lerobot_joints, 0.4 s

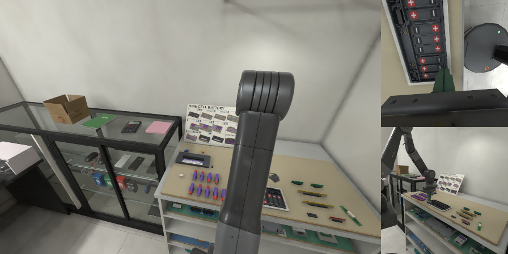R joints -4 35 108 0 37 84, 448 -42 908, 0 0 -100, -98 -18 0, 0. Torso joints 486. Base. Camera -85 34 1552, 80 33 -50, 38 -93 0
{"j1.pos": -3.6, "j2.pos": 34.7, "j3.pos": 107.9, "j4.pos": -0.4, "j5.pos": 37.3, "j6.pos": 83.8, "grip.pos": 0, "t1.pos": 485.6, "forward.pos": 0.0, "left.pos": 0.0, "turn_left.pos": 0.0}

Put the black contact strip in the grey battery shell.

{"j1.pos": -3.6, "j2.pos": 35.1, "j3.pos": 108.1, "j4.pos": -0.4, "j5.pos": 36.6, "j6.pos": 83.8, "grip.pos": 0, "t1.pos": 485.6, "forward.pos": -0.1, "left.pos": 0.1, "turn_left.pos": 0.0}
